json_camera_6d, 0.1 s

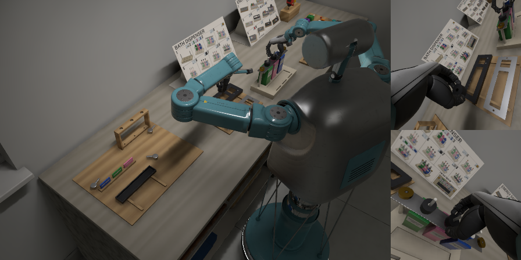R 421 -399 1757, 0 70 71, -72 -50 48, 34, tips 15 22 124, 24 71 126, 6 72 125. L 117 -190 1460, 0 70 72, 31 68 -66, 25, tips 15 -28 124, 24 -68 125, 6 -68 124. Base. Camera 1139, 1 -70 -72
{"right": {"position": [0.421, -0.399, 1.757], "rotation": [-0.693, 0.514, -0.505, -0.721, -0.497, 0.484], "gripper": 0.034, "thumb": [0.015, 0.022, 0.124], "index": [0.024, 0.071, 0.126], "middle": [0.006, 0.072, 0.125]}, "left": {"position": [0.117, -0.190, 1.460], "rotation": [0.951, -0.217, 0.218, 0.308, 0.682, -0.663], "gripper": 0.025, "thumb": [0.015, -0.028, 0.124], "index": [0.024, -0.068, 0.125], "middle": [0.006, -0.068, 0.124]}, "base": [0.000, 0.000, 0.000]}

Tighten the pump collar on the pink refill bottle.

{"right": {"position": [0.421, -0.399, 1.757], "rotation": [-0.722, 0.494, -0.485, -0.692, -0.517, 0.503], "gripper": 0.025, "thumb": [0.015, 0.027, 0.124], "index": [0.024, 0.065, 0.126], "middle": [0.006, 0.068, 0.125]}, "left": {"position": [0.117, -0.190, 1.460], "rotation": [0.952, -0.217, 0.218, 0.308, 0.682, -0.663], "gripper": 0.010, "thumb": [0.016, -0.048, 0.117], "index": [0.022, -0.057, 0.122], "middle": [0.007, -0.058, 0.121]}, "base": [0.000, 0.000, 0.000]}
